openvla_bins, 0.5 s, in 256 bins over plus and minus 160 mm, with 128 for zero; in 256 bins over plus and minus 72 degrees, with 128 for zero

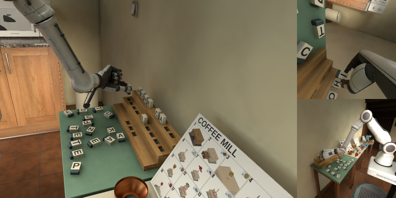R -113 -64 1153, 84 19 50, -37 -47 80, 12, tips 21 44 176, 22 90 178, 10 64 89, -15 60 80, -31 59 73. Base. Camera 620, 8 -89 -46

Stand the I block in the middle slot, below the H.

127 127 132 130 131 118 0 128 128 128 128 128 128 128 128 128 128 128 128 128 128 128 128 128 128
